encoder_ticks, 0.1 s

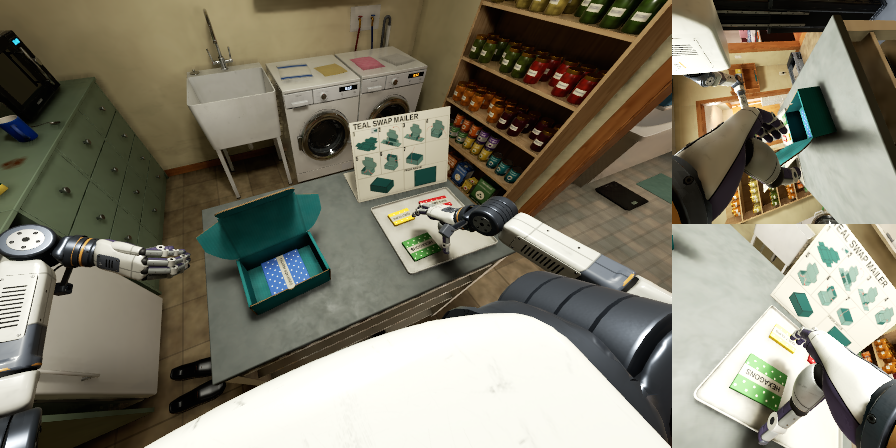R joints -44 58 27 118 52 -47 13, 380 -460 98, 0 0 -100, 100 1 0, 96, tips 15 -30 112, 21 123 113, 4 124 114, -13 124 110, -29 120 89. L joints 32 38 -16 78 104 -103 -147, 528 236 184, 40 -68 -62, 86 51 0, 57, tips 15 -11 125, 21 -83 125, 4 -83 125, -12 -83 122, -27 -86 109. Torso joints 819. Base. Head -23 53. Camera 119 -29 682, 56 -23 -80, -39 -92 0
1548,2703,2357,3391,2637,1514,2200,96,15,-30,112,21,123,113,4,124,114,-13,124,110,-29,120,89,2413,2478,1865,2941,3230,874,377,57,15,-11,125,21,-83,125,4,-83,125,-12,-83,122,-27,-86,109,819,0,0,2048,1788,2648

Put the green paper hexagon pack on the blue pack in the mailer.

1567,2698,2317,3368,2621,1537,2197,96,15,-23,117,21,111,121,4,113,122,-13,112,118,-28,109,99,2413,2478,1865,2940,3230,874,377,57,15,-11,125,21,-83,125,4,-83,125,-12,-84,122,-28,-85,109,818,0,0,2048,1787,2648
